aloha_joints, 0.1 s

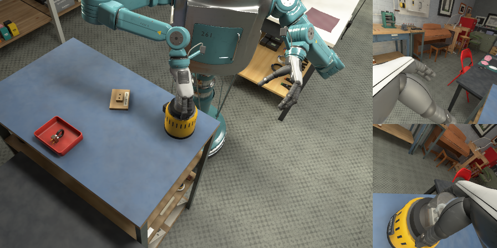R joints 112 42 -98 118 66 -71 69, 501 -126 129, -2 0 -100, 98 21 -2, 80, tips 14 0 126, 21 95 127, 4 95 125. L joints 56 45 -30 138 40 -90 107, 499 151 216, 38 -67 -64, -87 -50 0, 90, tips 15 6 124, 21 -99 126, 4 -99 126. Torso joints 289. Base. Camera 1117 -178 851, -60 7 -80, -2 99 10
[0.980, 0.790, -0.532, 2.407, 0.693, -1.564, 1.870, 0.94, 0.015, 0.006, 0.124, 0.021, -0.099, 0.126, 0.004, -0.099, 0.126, 1.946, 0.740, -1.717, 2.062, 1.149, -1.238, 1.209, 0.83, 0.014, 0.000, 0.126, 0.021, 0.095, 0.127, 0.004, 0.095, 0.125, 0.289, 0.000, 0.000, 0.000]

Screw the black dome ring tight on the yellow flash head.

[0.982, 0.788, -0.533, 2.405, 0.693, -1.564, 1.869, 0.94, 0.015, 0.005, 0.124, 0.021, -0.099, 0.126, 0.005, -0.100, 0.126, 1.943, 0.659, -1.722, 2.051, 1.108, -1.408, 1.488, 0.68, 0.016, 0.026, 0.127, 0.020, 0.078, 0.128, 0.004, 0.083, 0.125, 0.289, 0.000, 0.000, 0.000]
